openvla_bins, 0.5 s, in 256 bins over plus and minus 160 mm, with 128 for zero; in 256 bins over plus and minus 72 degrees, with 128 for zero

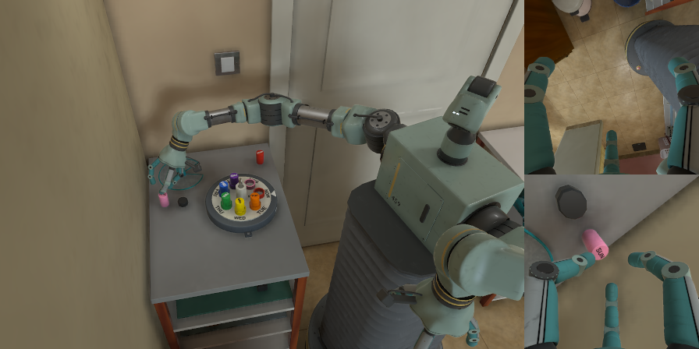R -336 36 1397, -42 84 35, -64 0 -77, 48, tips 0 -32 146, 27 16 147, -27 16 146. L 281 280 725, 0 71 71, -41 -65 64, 142, tips 0 82 147, 71 -41 147, -71 -41 147. Base. Camera 1930, 0 -71 -71

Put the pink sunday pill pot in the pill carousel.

128 151 152 127 128 128 71 128 130 128 125 127 128 131 127 128 128 128 128 128 128 128 255 128 128 128 128 128 128 128 128 128 128 128 128
